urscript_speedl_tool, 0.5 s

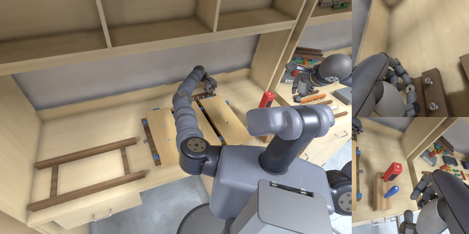R 445 489 571, 0 100 0, 28 0 96, 10, tips 18 29 106, 18 65 108, 6 43 74, -10 40 66, -22 39 59. L 233 855 1044, 0 100 0, -82 0 -57, 4, tips 18 -33 106, 18 -61 107, 6 -43 71, -10 -40 63, -21 -39 56. Base. Camera 1624, 0 72 69, 100 -1 0

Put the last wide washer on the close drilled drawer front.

speedl(in_tool([0.000, 0.000, 0.000, 0.00, 0.00, 0.00]), a=5) # right
rq_move(228) # right
set_thumb([0.000, 0.000, 0.000]) # right
set_index([0.000, 0.000, 0.000]) # right
set_middle([0.000, 0.000, 0.000]) # right
set_ring([0.000, 0.000, 0.000]) # right
set_little([0.000, 0.000, 0.000]) # right
speedl(in_tool([0.000, 0.000, -0.028, 0.00, 0.00, 0.00]), a=5) # left
rq_move(255) # left
set_thumb([0.000, 0.000, 0.000]) # left
set_index([0.000, 0.000, 0.000]) # left
set_middle([0.000, -0.001, -0.008]) # left
set_ring([0.000, -0.001, -0.005]) # left
set_little([0.000, -0.003, -0.007]) # left
set_base([0.000, 0.000, 0.000])
